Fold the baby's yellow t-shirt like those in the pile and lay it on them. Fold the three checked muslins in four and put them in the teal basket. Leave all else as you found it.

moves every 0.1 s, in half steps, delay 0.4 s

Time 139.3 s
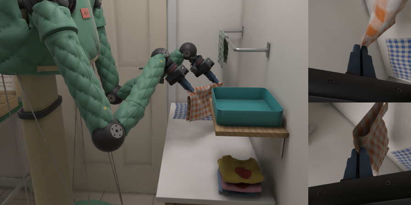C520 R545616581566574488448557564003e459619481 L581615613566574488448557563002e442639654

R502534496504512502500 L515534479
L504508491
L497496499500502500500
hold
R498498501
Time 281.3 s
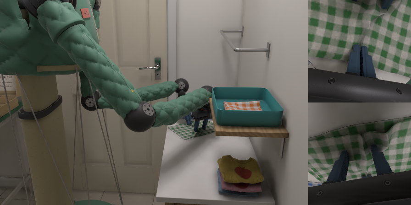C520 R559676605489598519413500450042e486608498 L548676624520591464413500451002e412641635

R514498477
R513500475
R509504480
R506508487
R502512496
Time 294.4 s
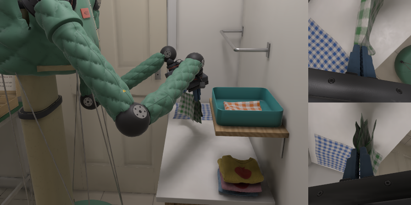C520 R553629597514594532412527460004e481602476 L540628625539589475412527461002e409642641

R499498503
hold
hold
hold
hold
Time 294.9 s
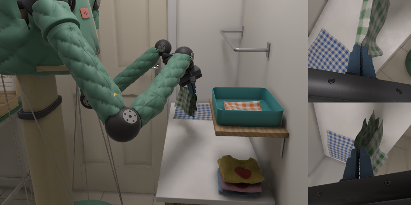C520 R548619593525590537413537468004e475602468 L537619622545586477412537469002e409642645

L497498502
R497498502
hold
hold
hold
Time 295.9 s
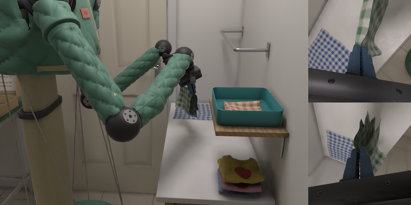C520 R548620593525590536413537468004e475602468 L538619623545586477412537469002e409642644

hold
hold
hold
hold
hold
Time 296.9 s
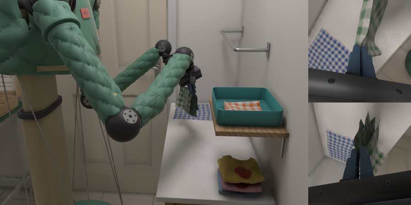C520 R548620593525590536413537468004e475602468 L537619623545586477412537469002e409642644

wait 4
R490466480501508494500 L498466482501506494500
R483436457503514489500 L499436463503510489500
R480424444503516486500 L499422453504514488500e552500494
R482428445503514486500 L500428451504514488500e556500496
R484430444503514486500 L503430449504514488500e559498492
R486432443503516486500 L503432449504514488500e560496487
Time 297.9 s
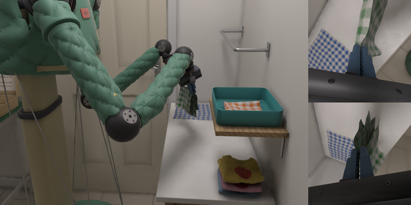C520 R547618592527589536413538470004e474602466 L538617621545586477412538471002e410642644

R489436444502516487500 L505434447504514488500e559494485
R489436441502516487500 L506434445503514486500e562494483
R493438439503514486500 L506440445503514486500
R492442437504514488500 L503444444504514488500
R493444436502516487500 L504444441504514488500
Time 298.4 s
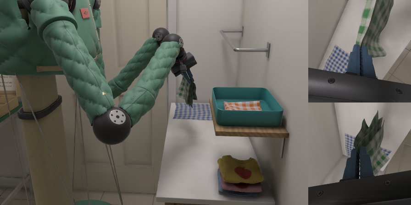C520 R543599576542584534415550484004e467597453 L538598608552582474414549483002e422641642

R494448433502514487500e462476458 L504448439503514489500
R494450433501510490500e460470450 L507452435501510490500
R494452429500508493500 L507452432500506493500e558482469
R497452422499506494500 L507450428499504494500e580478493
R501452417500506496500 L506450421500504496500e583476489
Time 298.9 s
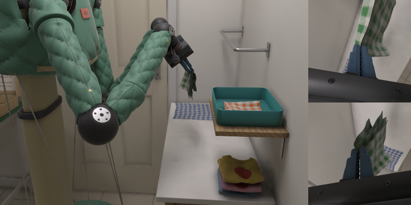C520 R542584559556578530420559496004e459590440 L540583592558576470420559496002e436639637

R504452415500504496500 L508454418500504496500e586472487
R504454415499504494500 L508454418499506494500e585468485
R506454411499504494500 L510456414499506494500e573468469
R509458415500506493500 L510458417500504496500e553468449
R510462417500506493500 L512462417500504496500e553466456
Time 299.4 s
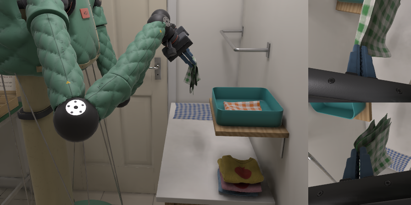C520 R541571539563574526423564502004e448578425 L542570572560573467424564502002e453635631

R513468422500504496500 L515468422499504494500e567464482
R517474428500504496500 L521476431499504494500e561466488
R521480435499506494500 L525482438500504496500e542470476
R523488441 L530488442498504497500e527474467
R529492444 L535492446498502497500e524478466
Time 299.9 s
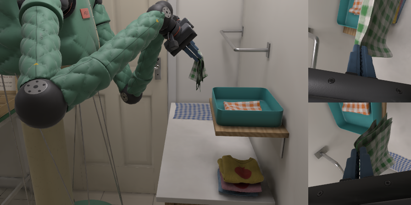C520 R544561516567570523427568505004e432561410 L545560549562570464427568505002e470627623

R543496448501502497500 L546496448e526476465
R556496449 L558496450e530470465
R566496450 L568498454e532466468
R573496455 L574498457e541464475
R572498465 L573500466e560458503
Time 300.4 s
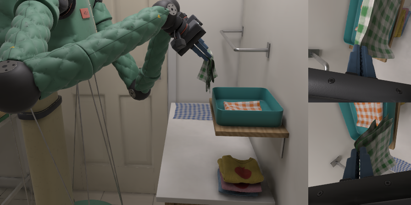C520 R550557498570568521429570507004e423549404 L553556531563567462430571507002e480620617

R570498473 L571498475e567456513
R563498484 L565500488e549464507
R552504494500500500500 L553506495e527478498
R546514495 L548516498500500500500e517484497
R543522497 L544524499e512488497
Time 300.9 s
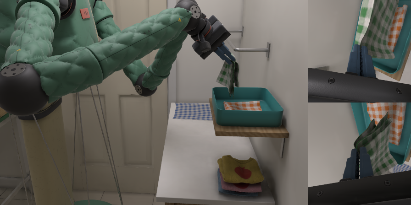C520 R568558485570568521430571507004e429552406 L570556518563567462430571507002e490611612

R540528496498502501500 L543530497499500503500e509492499
R539532499 L542534500e509492499
R537530499501500502500 L540534501e509492499
R535526500501500502500 L536530501499500503500e509492499
R532522499 L532526502
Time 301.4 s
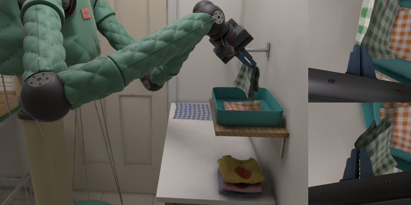C520 R583561482570568521429570507004e439558411 L585560515563567462430571508002e498606614

R528524499499502503500 L529524501499500503500
R525524499 L526524500
R521520499499500503500 L522520501501500502500
R512512500 L513512502
R503500501
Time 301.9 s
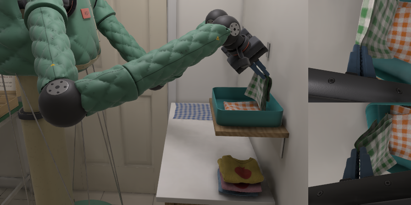C520 R594570481569570521428569507004e446564416 L596568514561569462428569508002e499605615

hold
hold
hold
hold
R499496503 L500496504
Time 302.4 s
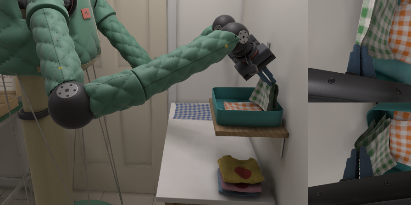C520 R599575481567571521426567507004e450566418 L601573513560570462427567508002e500605614

hold
R499494503 L499496506
hold
hold
R497496502
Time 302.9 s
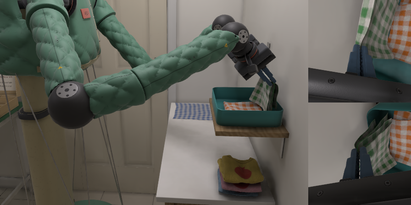C520 R598575481567571521426567507004e450566419 L601573513560570462427567508002e500605614

R492502503 L495502503499498503500
R486512504501500502500 L488512503
R479518504500500504500 L480518505500500504500
R474520504501500506500 L474520507501500506500
R470520504501502509500 L471520506503500508500e493506500
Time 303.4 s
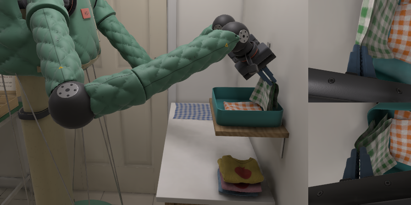C520 R599574481567571521426567507004e450566419 L601573513560570462426567508002e500605615

R468520506500500512500 L468520506501500509500e494504499
R466520507500500512500 L466520507500500512500
R465522508501500513500 L465524508501500513500
R464522506502500515500 L464524506502500515500
R464524503501500516500 L464524506503500517500
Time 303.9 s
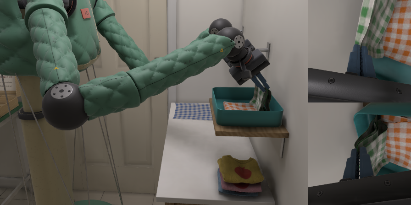C520 R593580481563574521423563508004e447566417 L596579514556574463423563508002e496608615

R465526505501500516500 L465524505503500517500
R466526507502500518500 L466526507502500515500
R468524506502500518500 L469524507501500516500
R468524506502500518500 L469524507503500520500e503498498
R468524506503500520500 L468524506503500520500e520490513
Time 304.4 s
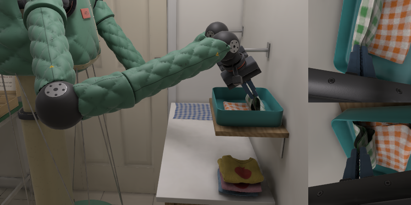C520 R584587482553582522415553508004e444565416 L587586515546581464415552509002e492611614

R470524504503500520500 L469524507503500520500e519492516
R471520506501500521500 L472522508503500520500e512492504
R473518505500500519500 L473520505503500520500e511492498
R472514503502500518500 L473516505503500520500e514490501
R472514503503500520500 L473512505502500518500e515490502
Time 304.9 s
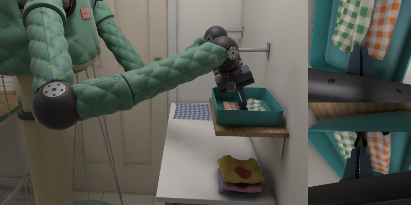C520 R576595483539589524408538509004e443565415 L579594516532588465408538510002e490613614

R479508504501500516500 L480506505501500513500e513490499
L489502505e511490495
hold
hold
hold
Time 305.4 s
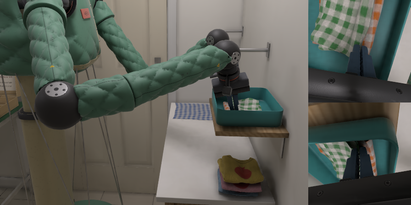C520 R570600484523594526403522510004e443565415 L572599516517593467403522510002e491612617

R497496502500500500510 L498496504501500502507
R497496502501500502506
L498496501500500500500
hold
L497496502
hold
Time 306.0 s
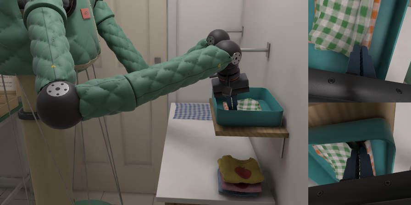C520 R569600484522594526402520510011e444565416 L572599516515593467402519510002e492612617

L498496504
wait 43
R497496502499500498506 L497496502500500500508
R497494502 L497494502
R497488502499500498508 L497490502499500498510
R495478503 L495478503
R495468503500500496500 L495468503500500496500
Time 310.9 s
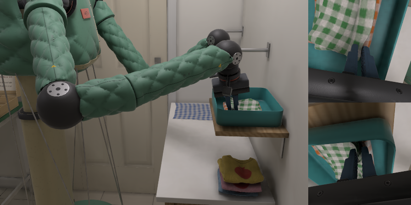C520 R569600484521594526402519510010e444565416 L572599516515593467402519510008e492612617

R495458503 L495458503499500494500
R492450503499502494509 L493452504499500494508e529480505
R490446506498500485500 L488446507499500487500e532482518
R485442509498500478506 L486442511498500478507e523488521
R478438514498500473500 L477440512498500473500e511496517
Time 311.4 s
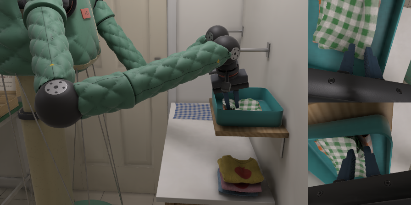C520 R568596484523594525403522509018e444563415 L571594516517593467403522510018e492611617

R473434514498500473500 L474436516498500473500e511496517
R481458512499500484500 L481456512497500483500e509496506
R493482507500500493500
L501500502
hold
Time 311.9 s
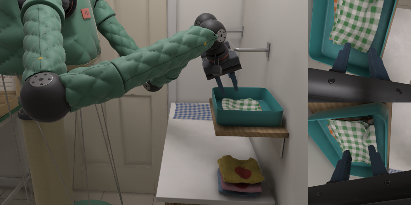C520 R565581486539589523408538509033e438558410 L567580518533588465408538510033e497610622

hold
hold
L493494504
R493494504 L493494504
hold
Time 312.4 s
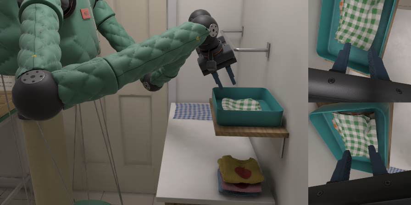C520 R564578486544587523410543509033e435556409 L566577519537586464410542509033e497610623

hold
hold
R478496518499498494503 L475496525499498494500
R457494533500494488504 L453496550499496487504
R446492545501494483500 L443496563497496483500e475532558
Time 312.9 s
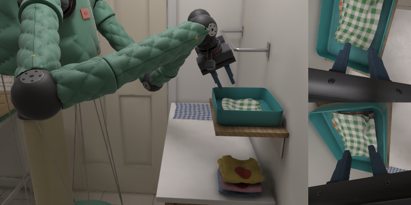C520 R563578487544587523410543509033e434556409 L566577519537586464410543509033e497610623

R449492548501494483500 L448494565497496483500e476528560
R456498551501492483500 L454498566498496485500e474526561
R465498550502492485504 L461500566498496485503e473524559
R470500551501494486500 L468502569498496485500e473524566
R478498551501494486500 L472502569498496485500e473520566
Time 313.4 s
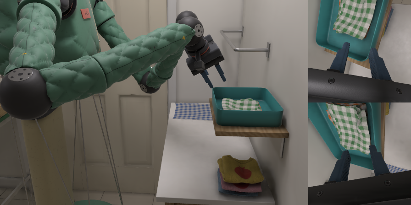C520 R555577493551582525414551506037e428554406 L557576529546581464414551506037e493615631

R483500555503494489500 L474502572498494489500e473516563
R485502559501494494500 L474506575500494496500e473514559
R487510562500492500500 L477514577503494501500e473512555
R491522565500492504500 L479522581503492505500e469512557
R492532571501494506500 L482532584504492507500e462514561
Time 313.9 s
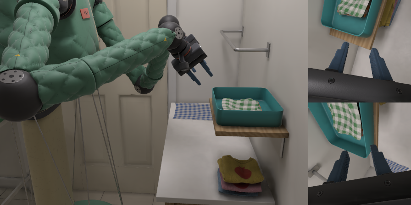C520 R547578506560574529422562502041e423555406 L548577547558573464422562502040e484622650

R493538572501494506500 L484538585504492507500e458514566
R495544576501494506500 L487546590504492507500e454512573
R496548578501494506500 L490548591503492505500e450508578
R498552581501494506500 L493552591503492505500e445506579
R500552580501494506500 L496552589503492505500e447502578
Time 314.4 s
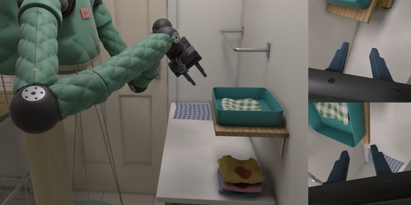C520 R545583523557575534421561498041e430567413 L543583567558575470420561498040e475626667

R500532549 L499532555502496503500
R499510517 L498510520
hold
hold
hold
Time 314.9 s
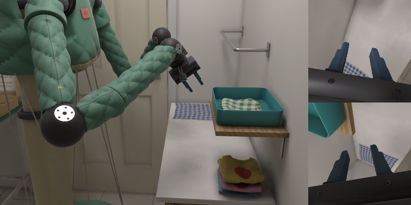C520 R545597543550578538418556494041e440583426 L541597590556579476418557494040e460629688

hold
L501498506
R500498504 L501500506
hold
L498498501
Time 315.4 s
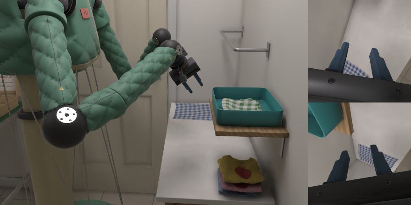C520 R545598543550578538418556494041e441585427 L541597590556579476418556494040e458629690

hold
hold
L500498504
L514502515503498501500e503500493
L540510534509496499500e502502487
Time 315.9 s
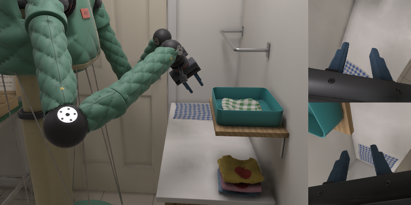C520 R545598543550578538418556494041e441585427 L542597591556579476418556494040e458629691

L569518558515494498500e499506484
L590530585521490496500e497508480
L606540615528488499500e494510475
L612552643533488503500e491510470
L608568671537488510500e490510469
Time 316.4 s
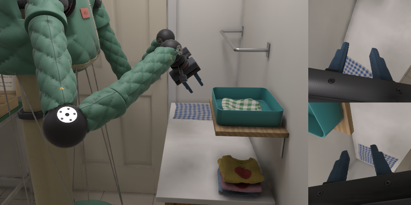C520 R545598543550578538418556494041e441585427 L548599595556580480418557495040e458629690

L590584691538488516500e489512467
L566596706538488524500e486514466
L539606708537490529500e486512466
L512612699533494534500e487510468
L488612682526496538500e488510470
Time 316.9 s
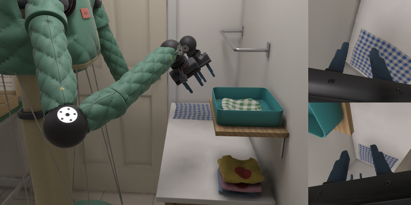C520 R545598543550578538417556494041e441585427 L576613630553584508415553503040e455631684

L470608662520498537500e489508471
L461590627513500532500e492506476
L460574600510500527500e496504482
L467554568508500521500e501502486
L480530536505500511500e505500492
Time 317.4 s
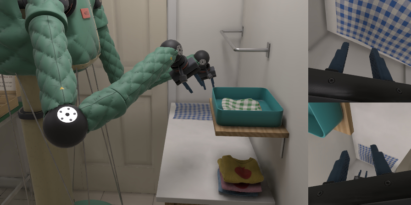C520 R545598543550578538418556494041e441585427 L582643681526590534403524509040e450635677

L491510515e510500496
hold
hold
hold
hold
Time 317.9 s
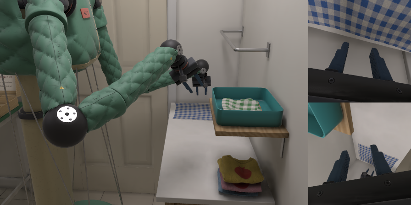C520 R545598543550578538418556494041e441585427 L574658700509591540401505510040e446636673

L498498501
L497498499
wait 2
R492512540500500504500
R487528578501500509500
R487536597502500511500 L499500503
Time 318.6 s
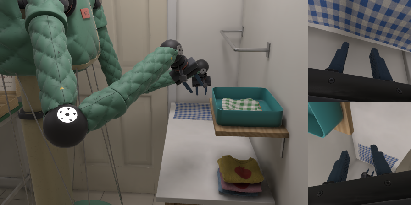C520 R545598543550578538418556494041e441585427 L574658700509591540401506510040e446637673

R492536597502502511500
R495538595501502509500
R497542594502500511500e541556585
R499544590502500511500
R502546588502502511500
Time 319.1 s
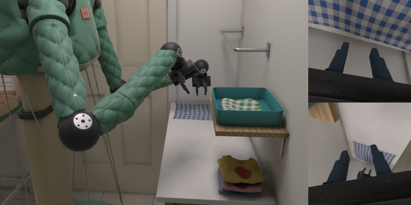C520 R543604558546580538414551495041e448593437 L574658700509591540401505510040e446637673

R507550592503502512500
R515552589501504513500
R521556591502504515500
R524558589504502514500
R528560586503502512500
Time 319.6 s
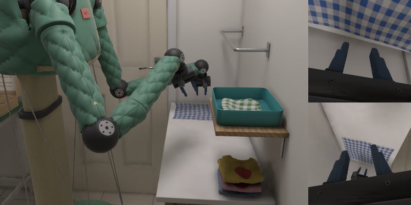C520 R544616582538584539409542497041e457607458 L574658700509591540401506510040e446637673

R529558585503504512500
R531558584503504512500
R532558582503502512500
R529558578504502514500
R530556575502504515500e525510593 L499498498501500502500
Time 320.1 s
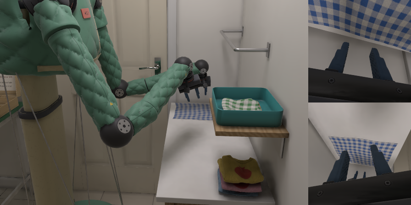C520 R551633606528587540405530500041e467615480 L574658700509591540401505510040e446637673

R531552573501506513500 L502502499
R530550575502506511500 L502506499
R529548574502508511500 L503510501503500501500
R529546567500508512500 L504514500
R525542553500506512500 L504518500501500502500
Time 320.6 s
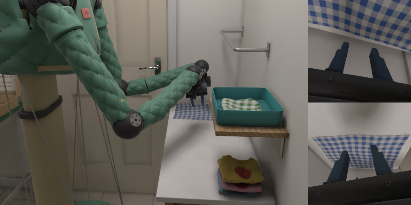C520 R560649628517589541402517504041e474619504 L574658700508591540401505510040e446637673

R521542541501504509500 L504520500501500502500
R514540531501502506500 L503524501502500503500
R510536524501502506500 L502530499
R508532516501502506500 L502534499499500503500
R506530513500500504500 L502538499500500504500
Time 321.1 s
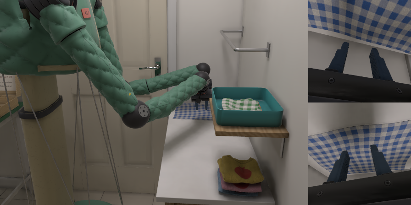C520 R567662646509591541401506509041e480618525 L576663701507591541401503510040e447636672

R500518504 L502522499
hold
hold
hold
R499496498 L497496499
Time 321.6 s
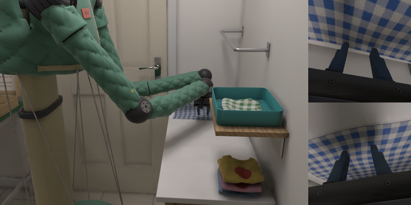C520 R570672651504591542401500510041e481617535 L577672701504591542401500510040e449636672

hold
hold
L498496497
hold
hold
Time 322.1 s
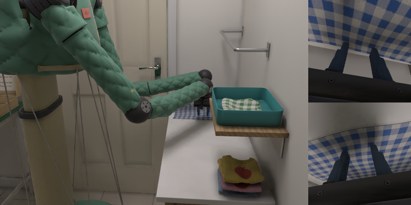C520 R570672651505591542401500510041e481617535 L577672701504591542401500510040e449636672

hold
R499502498 L499502498
R499508498 L499506498
R499510498 L499510498
R498510497 L499510498
R498510497 L499510498
